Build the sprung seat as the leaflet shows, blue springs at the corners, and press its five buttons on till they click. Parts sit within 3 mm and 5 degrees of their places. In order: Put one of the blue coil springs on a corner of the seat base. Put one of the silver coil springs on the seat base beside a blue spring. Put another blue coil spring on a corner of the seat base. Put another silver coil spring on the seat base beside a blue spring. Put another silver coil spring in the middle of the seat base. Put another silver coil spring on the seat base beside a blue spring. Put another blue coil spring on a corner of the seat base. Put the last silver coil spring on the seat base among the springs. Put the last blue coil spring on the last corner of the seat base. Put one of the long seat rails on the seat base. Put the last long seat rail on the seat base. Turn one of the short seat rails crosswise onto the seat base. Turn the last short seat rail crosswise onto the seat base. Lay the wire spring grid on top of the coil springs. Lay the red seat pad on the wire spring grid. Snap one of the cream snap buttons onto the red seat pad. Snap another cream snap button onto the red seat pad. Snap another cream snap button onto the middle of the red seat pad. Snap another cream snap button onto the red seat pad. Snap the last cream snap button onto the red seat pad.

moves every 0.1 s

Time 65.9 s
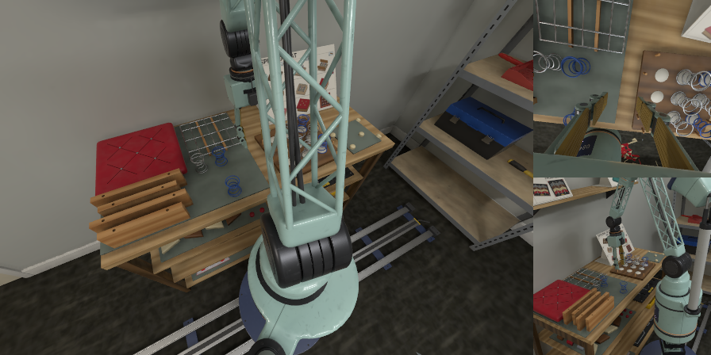C554 R483638398507599492590497543072e496451349 E442554

R444500495503500505500
R444500495503500506500
R445500495503500506500
R450503497503500505500
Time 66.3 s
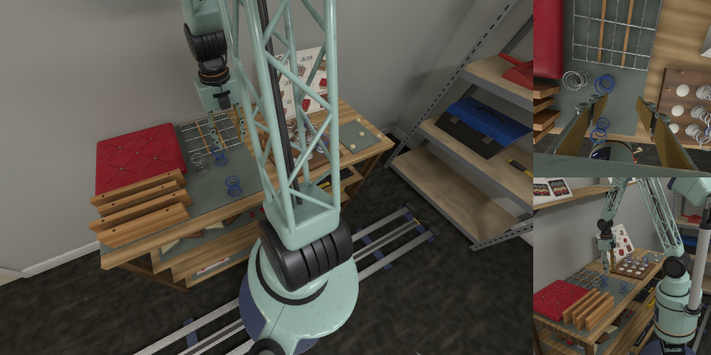C554 R460638396504600498590498543072e485451345 E442554

R456505497502500505500
R469507498501501504500
R482507498
R492507499500500503500
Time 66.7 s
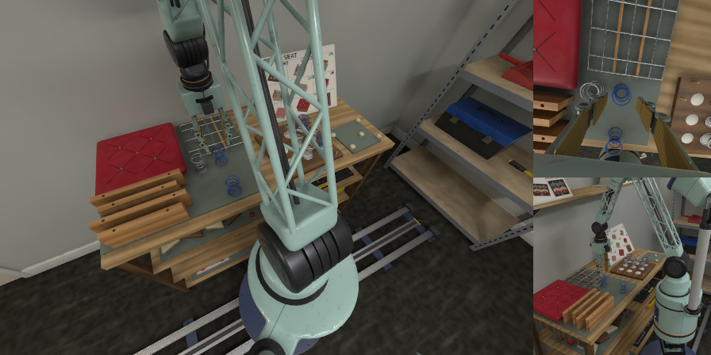C554 R448641395502600500590498543072e477453345 E442554

hold
hold
hold
R500501500
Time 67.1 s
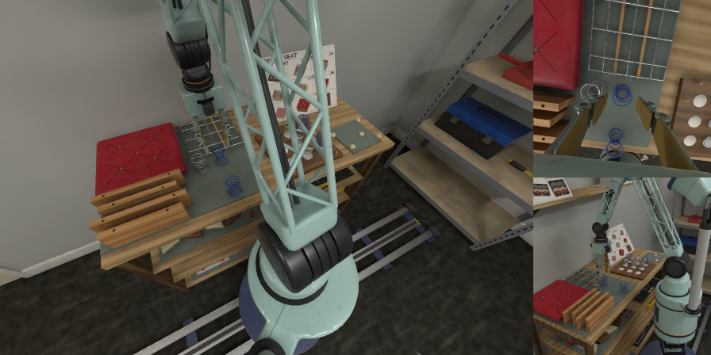C554 R448641395500600500590500543072e477453346 E442554

hold
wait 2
R500501500
R500504500
R500510500
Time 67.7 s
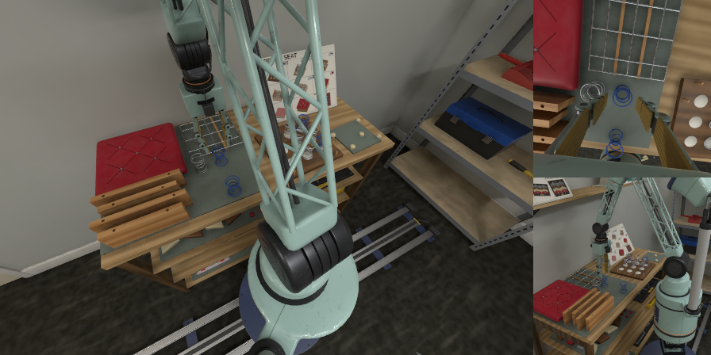C554 R448642395500600500590500543072e477454347 E442554

R500515500
R500517501
R500516501
R500511500
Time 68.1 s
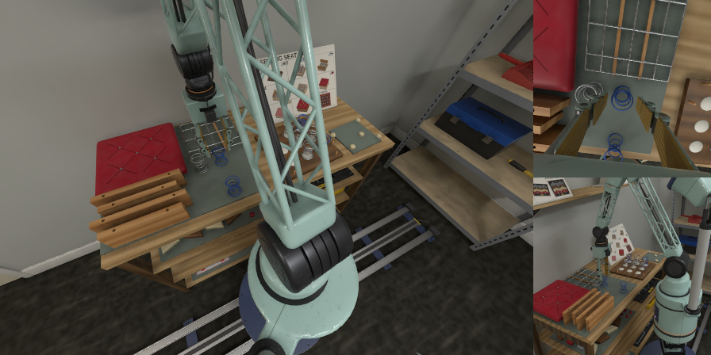C554 R448648396500600499590500543072e473457353 E442554

R500505499
hold
R500501500
hold
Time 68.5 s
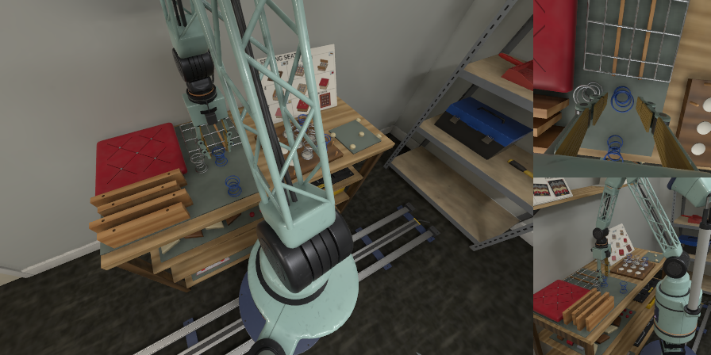C554 R448650395500600500590500543072e473458354 E442554

R500500500500500500470
hold
hold
hold
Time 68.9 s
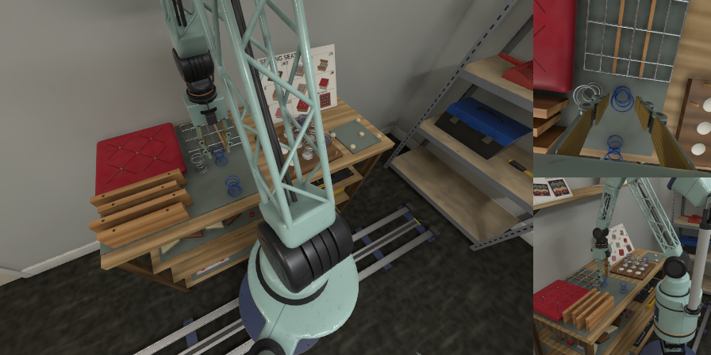C554 R448650395500600500590500543058e473458354 E442554

hold
hold
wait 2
R500498501
R502494501
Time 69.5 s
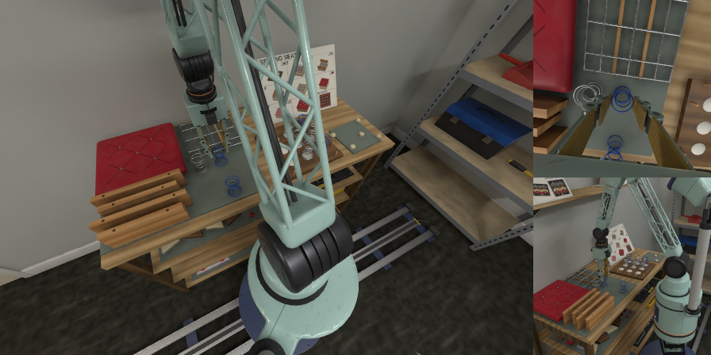C554 R448650396500600500590500543054e473458354 E442554

R507488504
R515483508
R527482514
R537485519
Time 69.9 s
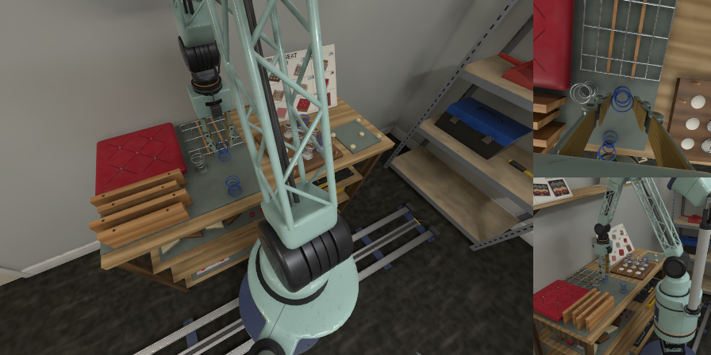C554 R455644399499600500590501543054e480454351 E442554

R544489524
R547490525
R549491525
R549491525
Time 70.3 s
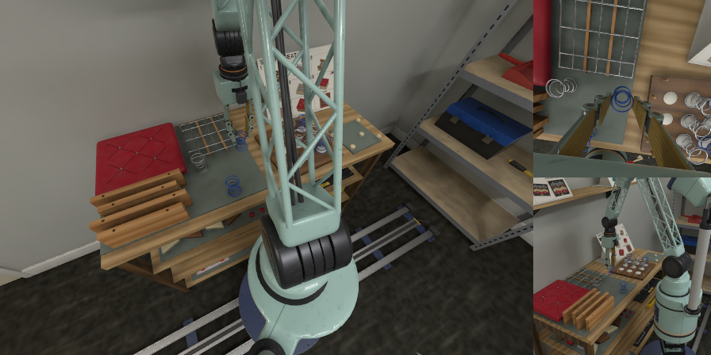C554 R474639409497600499590503543054e494453352 E442554

R548492525
R548492525
R547493525
R546494524
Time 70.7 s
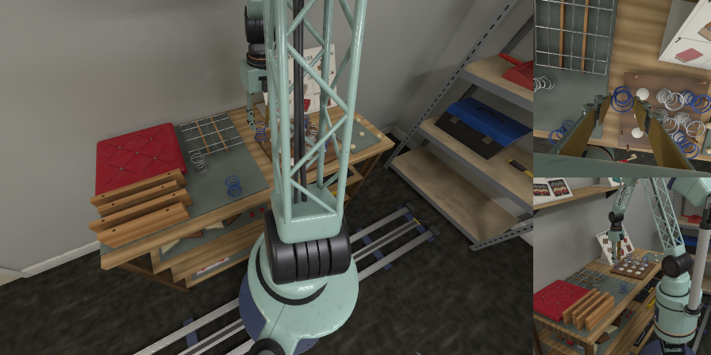C554 R495635419498600499590503543054e505453355 E442554

R538500520
R528507515
R516514509
R507516503
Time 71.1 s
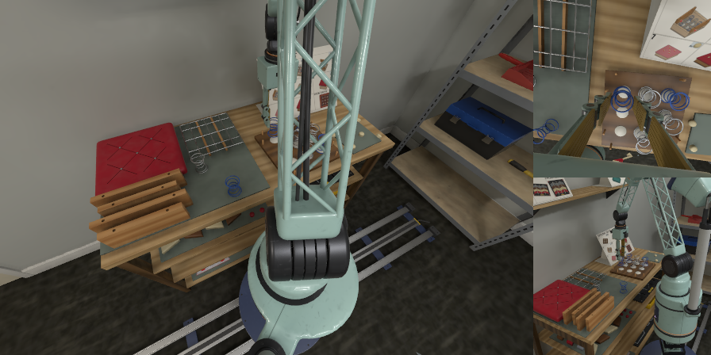C554 R507637426499600499590502543054e511455360 E442554

R502513501
R500507500
hold
hold
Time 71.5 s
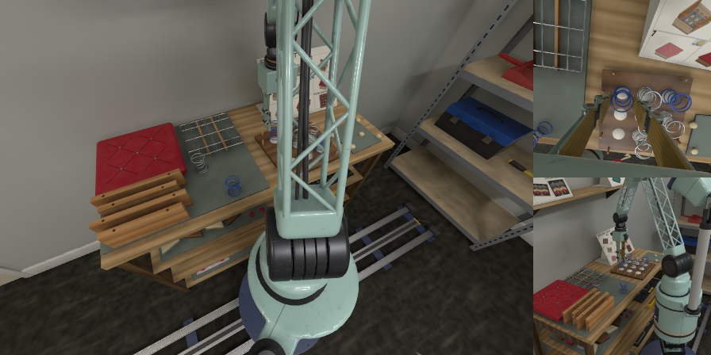C554 R508641426500600500590500543054e511457363 E442554

R500500500
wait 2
R500501500
R500503500
R500506500
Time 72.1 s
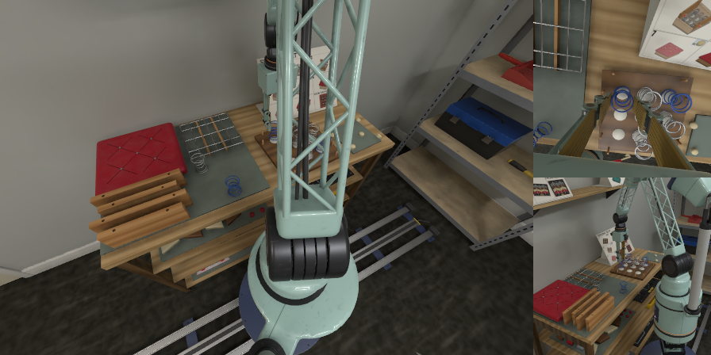C554 R508642426500600500590500543054e511457364 E442554

R500509500
R500511500
R500511500
R500508500
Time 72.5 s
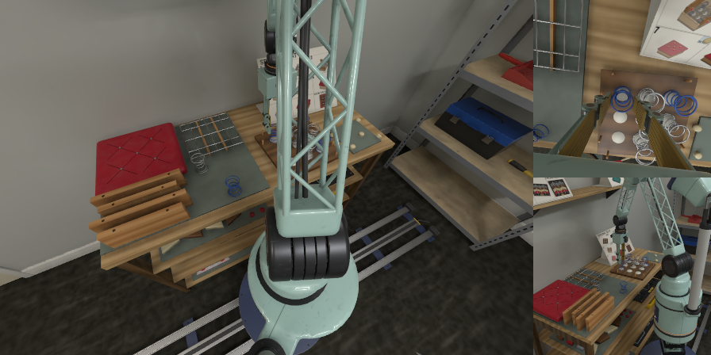C554 R508646426500600499590500543054e511459367 E442554

R500504500501500500510
R500501500501500500508
hold
hold
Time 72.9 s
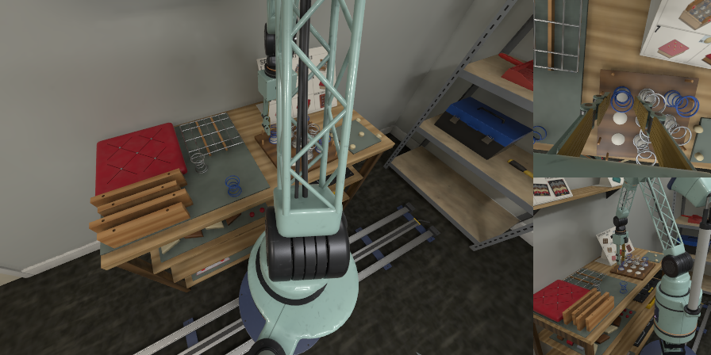C554 R508647426500600500590500543062e511460368 E442554

hold
hold
R500498500
R499494499
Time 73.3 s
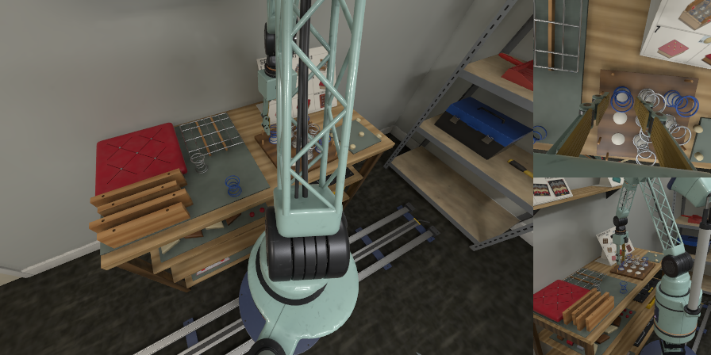C554 R508647426500600500590500543062e511460368 E442554

R497485498
R492479496500500500509
R481479490
R470485485
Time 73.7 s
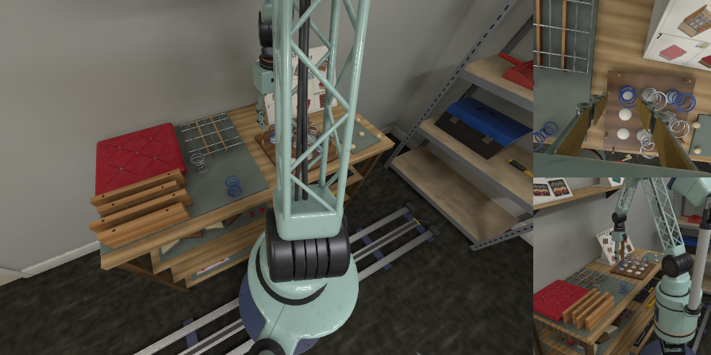C554 R504640424500600501590500543070e508455360 E442554

R461492480
R456497477
R453500475
R453501475
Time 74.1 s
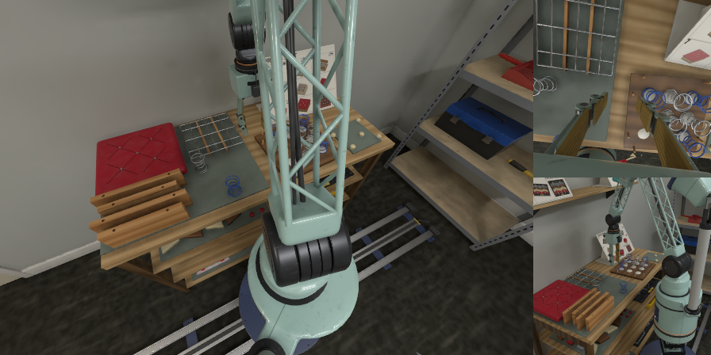C554 R483637414502600501590498543071e498452353 E442554

R453501476
R453501476
R453500475
R452501475
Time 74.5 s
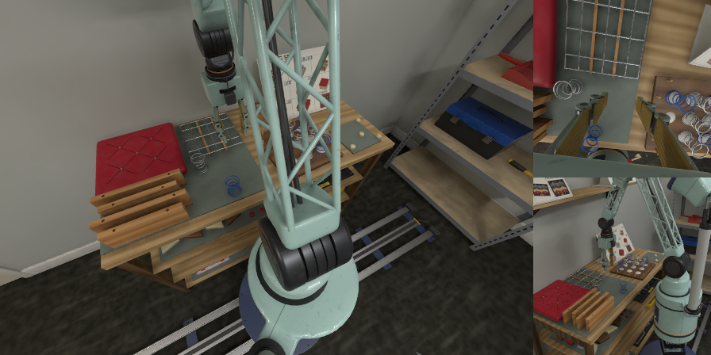C554 R463637404502600502590497543071e487452347 E442554

R452501475
R453501475
R453501475
R454501475
